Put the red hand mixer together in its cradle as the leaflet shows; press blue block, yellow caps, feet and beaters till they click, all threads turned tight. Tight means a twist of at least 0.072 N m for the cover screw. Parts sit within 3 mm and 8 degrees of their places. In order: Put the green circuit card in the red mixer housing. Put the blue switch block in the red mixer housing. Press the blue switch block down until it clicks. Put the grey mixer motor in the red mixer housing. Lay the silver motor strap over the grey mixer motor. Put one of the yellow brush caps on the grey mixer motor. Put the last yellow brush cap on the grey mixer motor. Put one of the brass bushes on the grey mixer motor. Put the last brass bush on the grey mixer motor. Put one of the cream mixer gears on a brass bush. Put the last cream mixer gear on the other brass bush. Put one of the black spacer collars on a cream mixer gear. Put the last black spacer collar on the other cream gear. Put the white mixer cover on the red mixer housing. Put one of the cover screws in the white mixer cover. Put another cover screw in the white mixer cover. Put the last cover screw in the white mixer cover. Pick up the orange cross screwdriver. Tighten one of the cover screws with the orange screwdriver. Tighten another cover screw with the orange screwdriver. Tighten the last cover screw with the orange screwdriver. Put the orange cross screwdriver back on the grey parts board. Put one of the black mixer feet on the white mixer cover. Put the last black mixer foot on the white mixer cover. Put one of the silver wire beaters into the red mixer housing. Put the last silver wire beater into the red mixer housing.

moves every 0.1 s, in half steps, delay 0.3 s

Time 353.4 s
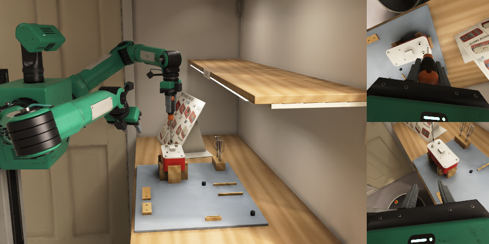C512 R451584603519565574597501475046e411553474 L484579673500600500522500598033e427519747

L498498501501382502500
L497498500503382500500
L497500500502392499500
L497504500500432500500e502498496
L496508501500484500500e512520506
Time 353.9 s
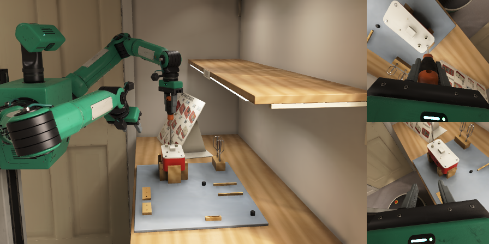C512 R450584603519565574597501475046e412553474 L484579673500600500423500564033e424510743

L500508503500546500500e516532513
L498504504500594500500e518534512
L500504503500616500500
L500504503500622500500
L500504503500622500500e517534510
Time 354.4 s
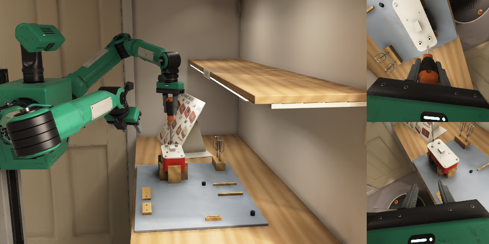C512 R450584603519565574597500475046e411553474 L484580672500600499426501567033e425514745

L501504504500620500500
L500504503500620500500e513530508
L500504503500622500500
L500504503500622500500e513528505
L500504503500622500500
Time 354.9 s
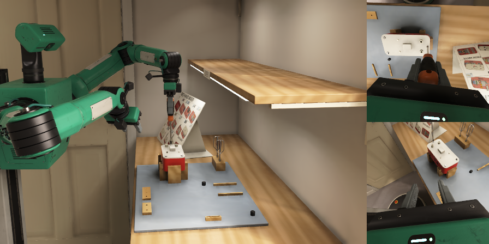C512 R450584603519565574597501475046e412553474 L484580672500600500528501596033e429523748

L500504503499622498500e512526503
L498504501499622498500e510522503
L498504501499622498500e507512500
L500504500500620500500
L500504500500622500500e510520500
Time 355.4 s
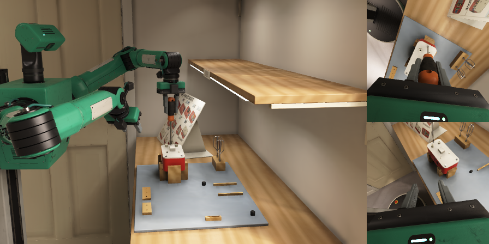C512 R450584603519565574597500475046e412553474 L484580672500600499599500516033e432529749

L498504501499624498500
L497504500499620498500
L497504500499620498500e510522500
L497504500498620501500
L497504500497622500500
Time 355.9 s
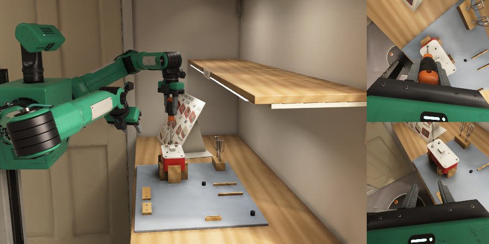C512 R450584603519565574597500475046e412553474 L484580672500600500558500418033e434534750

L496504501497624500500e508524501
L497504502498614501500
L498504501500572500500
L498504501500528500500
hold
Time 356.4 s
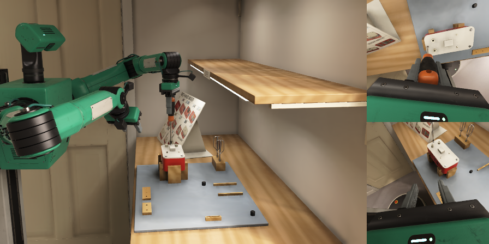C512 R450584603519565574597500475046e412553474 L484580672500600500454500411033e435539750

hold
L498498501500490500500
L498492501500474500500
L497490500500438500500e496484498
L497494500502404499500e495478496
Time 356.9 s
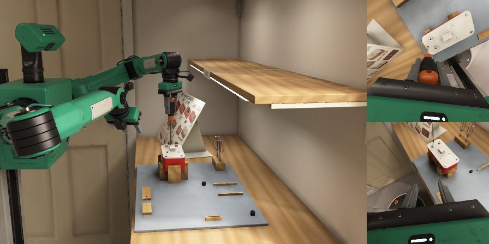C512 R451584603519565574597501475046e412553474 L484580672500600500449500414033e436540750

L497496500502388499500
L498498501500384500500e495480496
L500498500500382500500
L498498501500382500500
L498498501500382500500e492478496
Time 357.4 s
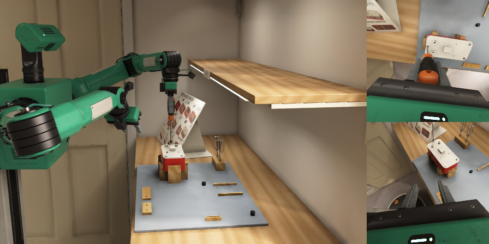C512 R450584603519565574597500475046e411553474 L484579672500600500527500404033e434535750

L498496501502382499500
L497496502502382499500
L497498502502382499500e492478496
L498498504500384500500
L498496501500382500500e493476493
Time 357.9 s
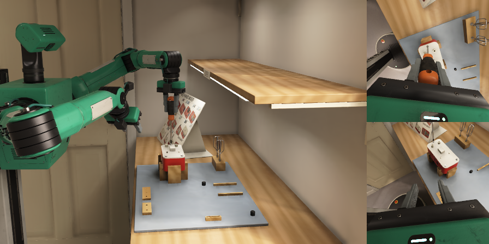C512 R450584603519565574597500475046e411553474 L484579672500600500598500481033e432529749

L497498502500382500500
L497498502502382499500e490472490
L497498502502382499500
L497498500502384499500
L496498501500382500500e492470486
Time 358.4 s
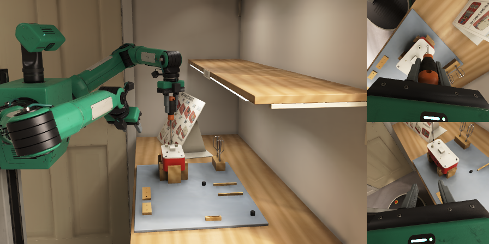C512 R451584603519565574597501475046e411553474 L484579673500600500562500579033e429522748

L496498501500382500500
L496496501501382502500
L496498501503382500500e490468480
L498498501502384499500
L497498500502392499500e489468478
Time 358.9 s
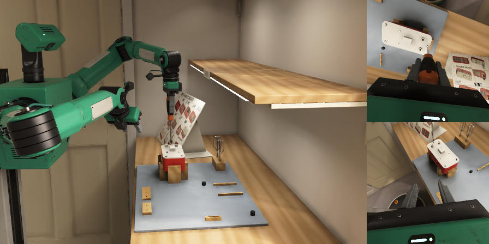C512 R450584603519565574597501475046e412553474 L484579673500600500448500585033e426514745

L497502500500432500500
L498508501500484500500
L500508503498546501500
L498504504500594500500e516530513
L498504504500616500500
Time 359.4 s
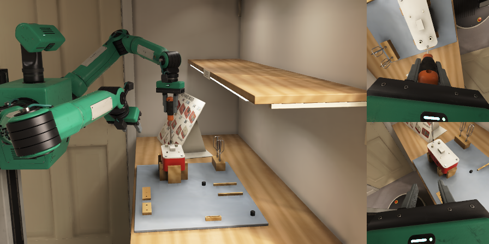C512 R450584603519565574597500475046e412553474 L484580672500600500409500540033e423508741

L498504504500622500500
L500504503500622500500e516534513
L500504503500620500500
L500504503500620500500
L500504503500622500500e514532510
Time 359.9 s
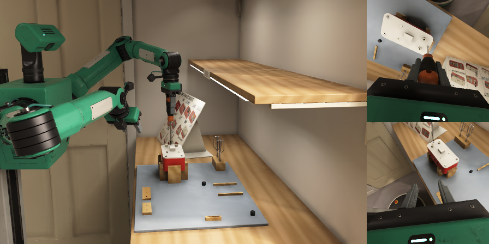C512 R450584603519565574597500474046e412553474 L484580672500600500485500599032e427517746

L500504503500622500500
L498504501499620498500e513528505
L498504501499622498500
L500504500499622498500e512528503
L500504500498622501500
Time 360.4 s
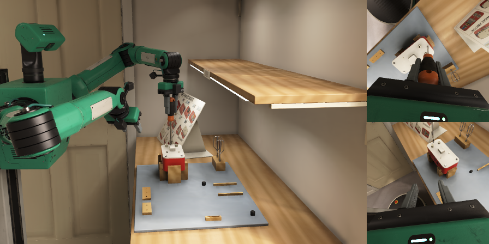C512 R450584603519565574597500475046e412553474 L484580672500600500582500558032e430524748

L500504500498620501500e512528503
L498504501497620500500
L497504500497622500500e509526506
L497504500499622498500
L497504500499622498500e508522501
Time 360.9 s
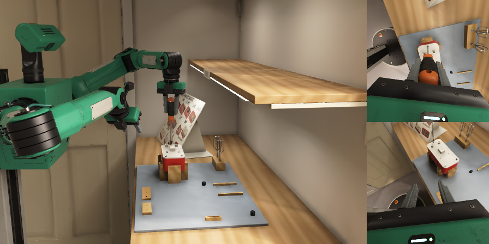C512 R450584603519565574597500475046e412553474 L484580672499600500587501452032e433531749

L497504500497620500500
L497504500497620500500
L497504500497622500500e508524501
L497504500497614500500
L497504500498572501500
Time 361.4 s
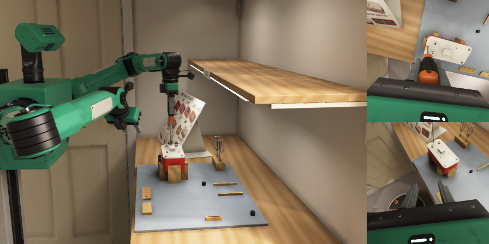C512 R450584603519565574597500475046e412553474 L484580672500600500494500400032e435537750

L498504501498528501500
hold
hold
L497498500499490498500
L497492500500474500500
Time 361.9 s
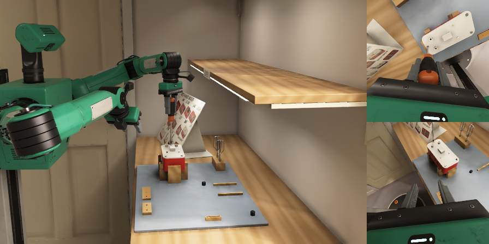C512 R450584603519565574597500475046e412553474 L484580672500600500444500417033e436540750

L498492501500438500500e498484497
L498494501500404500500e493476497
L497496500502388499500
L498498501502384499500
L500498500500382500500e495482496
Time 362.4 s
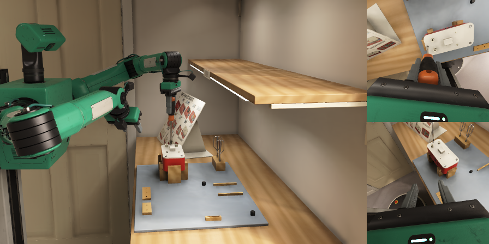C512 R450584603519565574597501475046e412553474 L484579672500600500495500400033e434536750

L498498501500382500500
L498496501500382500500
L498498501502384499500e494478495
L498498501502384499500
L497498502502382499500e490476497
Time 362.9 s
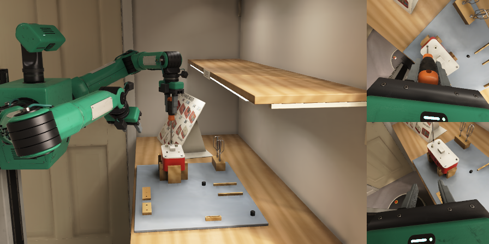C512 R451584603519565574597501475046e411553474 L484579672500600500581500441033e433532749

L497498502500382500500
L497498502500384500500e493474490
L498498504502382499500
L497496502502382499500
L496498501502382499500e492474489
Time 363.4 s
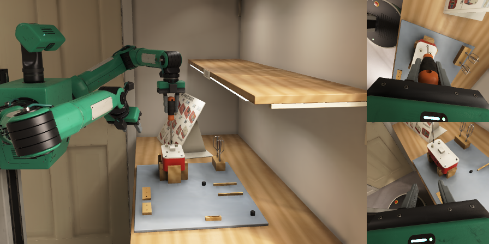C512 R450584603519565574597501475046e411553474 L484579672500600500590501544033e430525748

L497498500500382500500
L497496500500382500500e491470487
L497498502502382499500
L497498502503384500500e490468483
L496498501500384500500
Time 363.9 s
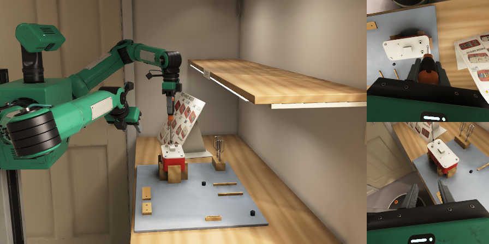C512 R451584603519565574597500475046e411553474 L484579672500600499500501600033e427517746

L497498500502382499500e488466479
L496498501503390500500
L497502500501432502500e504498495
L498508501500484500500e514522510
L500508503500544500500
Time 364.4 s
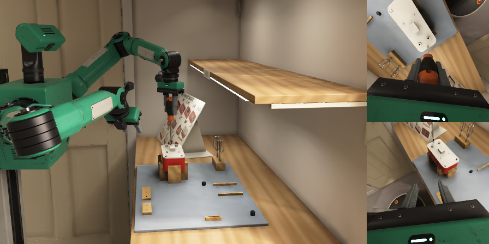C512 R450584603519565574597500475046e412553474 L484579672500600500412500548033e423509742

L498506504500594500500
L498506504500616500500
L500506503498620501500e516536513
L500506503500622500500
L500506503500622500500
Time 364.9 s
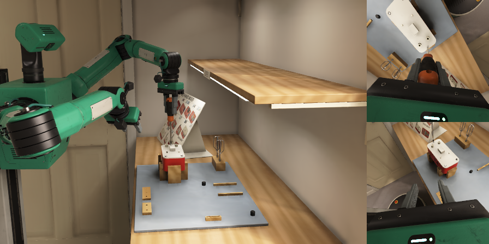C512 R450584603519565574597501475046e412553474 L484580672500600500443500582032e427516745

L500506503500622500500e513530508
L500506503500620500500
L500506503499622498500
L500506503499622498500e512528506
L500506503500620500500
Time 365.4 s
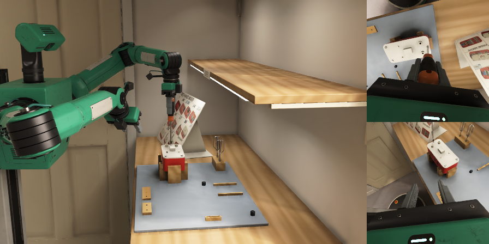C512 R450584603519565574597500475046e412553474 L484580672500600500549500587032e430524748

L498506501500622500500e508520504
L498506501499622498500e506514501
L498506501499620498500
L500506500500622500500e511524502
L500506500500622500500
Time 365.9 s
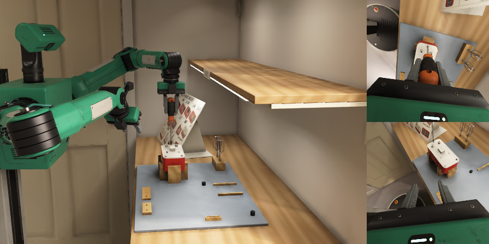C512 R450584603519565574597501475046e412553474 L484580672500600500600500494032e432529749

L497506500499622498500e510524503
L497506500497622500500
L498506501497622500500e508524501
L498506501498622501500
L497506500499622498500
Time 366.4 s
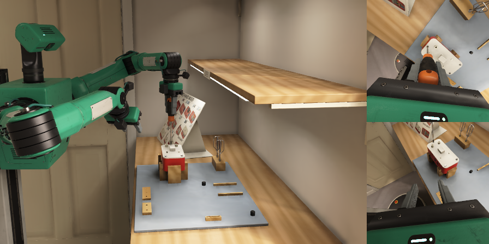C512 R450584603519565574597500475046e412553474 L484580672500600500538500408032e434535750

L496506501499612498500e507520503
L497506502498572501500
L498506501498528501500
L498506501500506500500
hold
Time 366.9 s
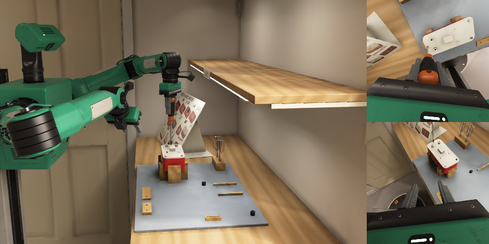C512 R450584603519565574597500475046e412553474 L484580672500600500446500416032e435539750

L498504501500500500500
L498498501500492500500
L500494500500476500500
L500492500500438500500
L497494500502402499500e495480496
L497496500502388499500
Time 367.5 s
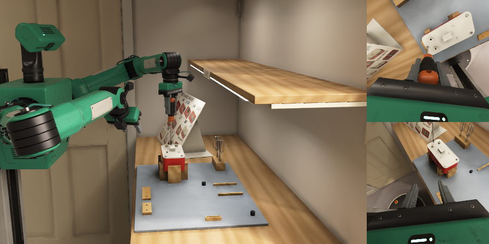C512 R451584603519565574597501475046e412553474 L484580672500600500448500415032e435539750

L498498501500384500500
L498498501500384500500e493480497
L500498503500382500500
L498496501502382499500e494476495
L498498501502382499500
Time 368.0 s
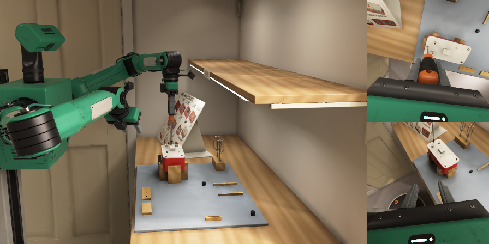C512 R450584603519565574597500475046e411553474 L484580672500600500538500407032e434534750

L497498502500384500500e494478495
L497498502500382500500
L497498502502384499500
L497498502502384499500e491474491
L497498502500384500500
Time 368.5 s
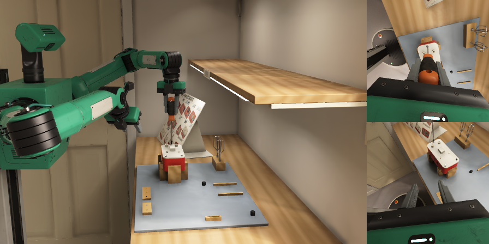C512 R450584603519565574597501475046e411553474 L484579672500600500600500492032e431528749

L498496501502382499500
L497498502502382499500e492472489
L496498501502382499500
L496498501502384499500
L497498500502384499500e491470484
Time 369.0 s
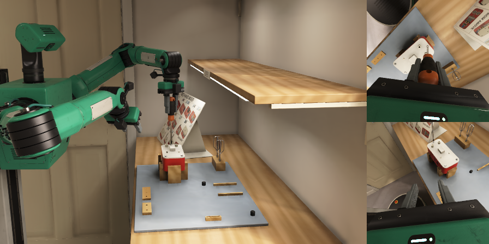C512 R450584603519565574597500475046e411553474 L484579673500600500553500585032e428521747

L498498501500382500500
L498498501500382500500e489466481
L496498501502382499500
L496498501503390500500
L497504500500430500500
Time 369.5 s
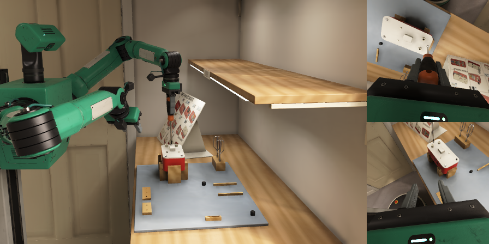C512 R450584603519565574597501475046e412553474 L484579673500600499448501586032e425513744

L498508501500482500500
L500508503500546500500
L498506504500596500500e515530511
L500506503500618500500
L500506503500620500500
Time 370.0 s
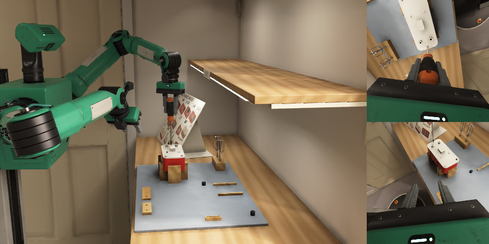C512 R450584603519565574597500475046e412553474 L484580672500600500410500544032e424510742

L500506503500620500500e518536514
L501506504497622500500
L500506503499622498500e513530511
L500506503499622498500
L501506502499622498500
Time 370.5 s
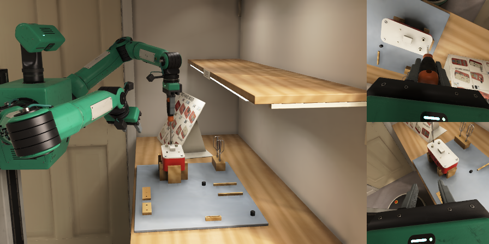C512 R450584603519565574597500475046e412553474 L484580672500600500495500600032e428519746

L501506502500622500500e515532507
L501506502499622498500
L498506501499622498500e510528507
L498506501499622498500
L500506500497622500500e511526505
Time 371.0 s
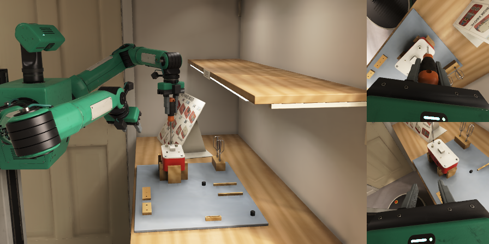C512 R450584603519565574597500475046e412553474 L484580672499600500588501548032e431526748

L500506500497620500500
L498506501497622500500
L498506501497622500500e508526504
L497506500497622500500
L497506500499622498500
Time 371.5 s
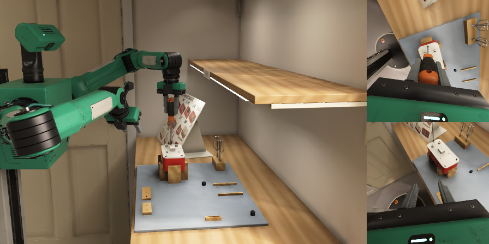C512 R450584603519565574597500475046e412553474 L484580672499600500574501433032e433533749

L497506500497622500500e508524504
L498506501497622500500
L498506501497614500500
L498506501498572501500
hold
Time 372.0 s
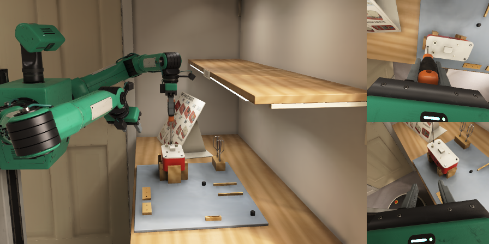C512 R450584603519565574597500475046e412553474 L484580672500600500483500401032e435538750

L497506500500506500500
Le498498501
hold
L498506501
L498506501498500501500
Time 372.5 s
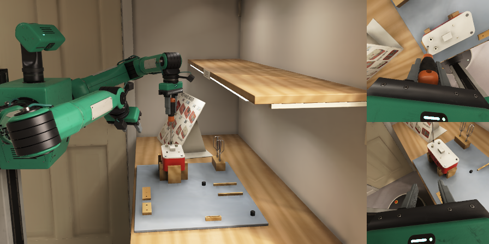C512 R450584603519565574597500475046e412553474 L484580672500600501444500417032e436539750

L498500501500492500500
L498494501499476498500
L498494501499438498500
L498494501500402500500e496484498
L497496500500388500500
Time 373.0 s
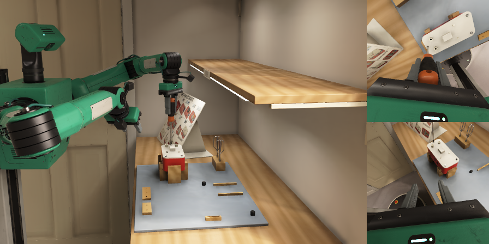C512 R451584603519565574597501475046e412553474 L484580672500600500448500415032e435539750

L499496498502384499500e495480496
L498498501502384499500
L500498503500384500500e492478496
L498498501500384500500
L498498501500382500500
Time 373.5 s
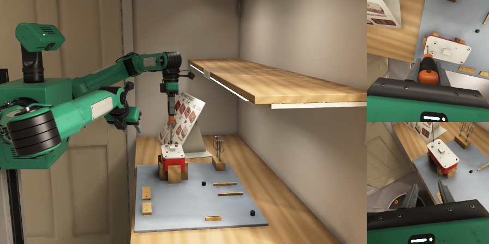C512 R450584603519565574597501475046e411553474 L484580672500600500538500408032e434534749

L498498501502382499500e494478495
L498498501502382499500
L497498502502384499500e493476493
L497498502502382499500
L497498502502384499500e493474490
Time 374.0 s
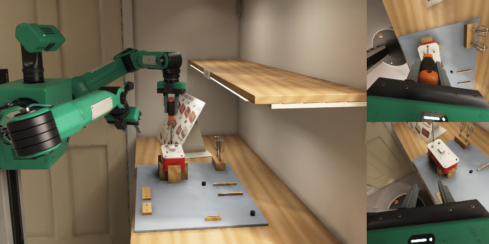C512 R451584603519565574597500475046e412553474 L484580672500600500600500492032e431528749

L497498502500384500500
L497498502502382499500e490472490
L497498502502384499500
L498498501502384499500
L498498501502382499500e490468485
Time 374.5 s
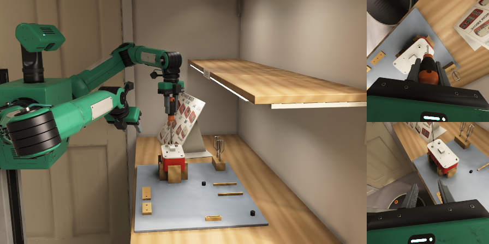C512 R450584603519565574597501475046e411553474 L484580673500600499553501585032e428521747

L497498502502382499500
L496498501502384499500
L497498500502384499500e489466478
L498498501503390500500
L498498501503430500500e500490490
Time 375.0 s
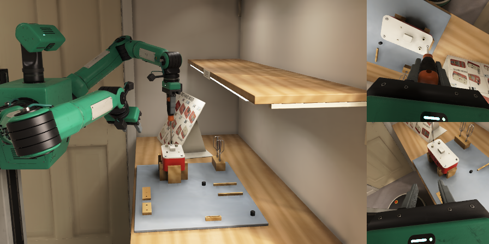C512 R450584603519565574597501475046e412553474 L484580673500600500448500586032e425513744

L496498501500476500500
L497500502
hold
hold
L497504500
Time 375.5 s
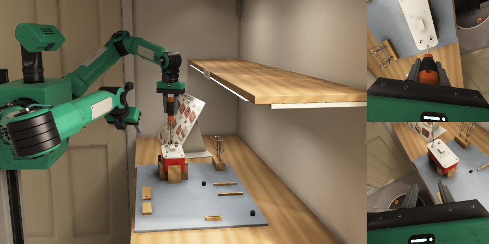C512 R451584603519565574597501475046e412553474 L484580672500600500408500538032e424509742

L498508501500508500500
L498508504500548500500
L500508503500590500500
L500508503500612500500e518534512
L500508503500614500500e515530511
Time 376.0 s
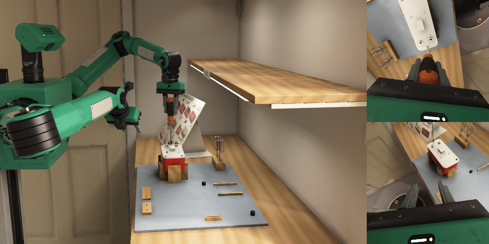C512 R450584603519565574597500475046e412553474 L484580672500600499410500544032e424511743

L498506504500598500500e513528511
L500506503500578500500
L500506503500570500500
L500506503500568500500
L500506503499568498500e506516505
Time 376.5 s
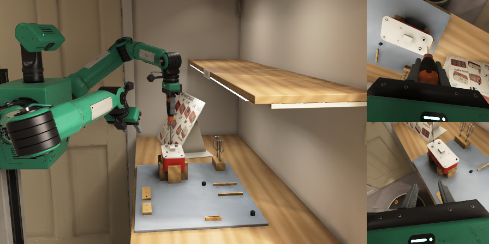C512 R450584603519565574597501475046e412553474 L484580672500600500489500599032e428518746

L500506503499568498500
L500506503499568498500
L500506503500568500500
L500506503500568500500
L500506503499568498500e507514503
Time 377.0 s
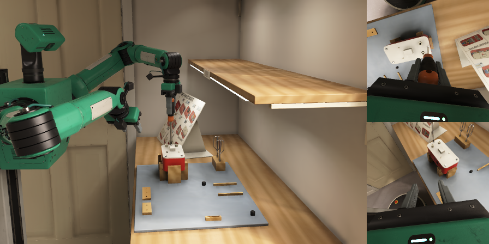C512 R450584603519565574597500475046e412553474 L484580672500600500544501590032e429523748

L500506503499568498500
L498506501500570497500
L500506500500570497500
L501506502500568500500
L501506502499568498500e507514500
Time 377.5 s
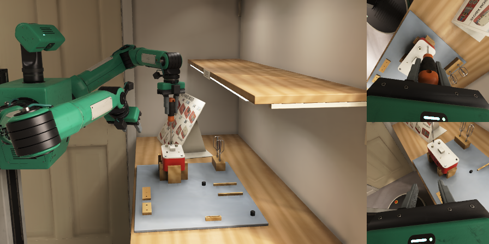C512 R450584603519565574597500475046e412553474 L484580672499600500589501546032e431527749

L498506501499568498500
L498506501499568498500
L500506500499566498500
L501506502499550498500
L498498501500488500500
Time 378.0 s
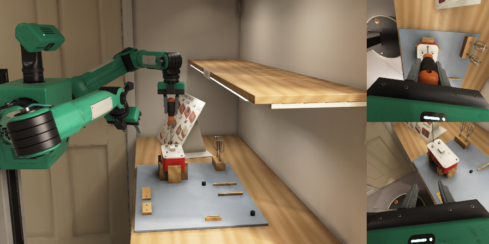C512 R450584603519565574597500475046e412553474 L484580672499600500599501485032e433530749

hold
hold
hold
hold
L497500502499514498500
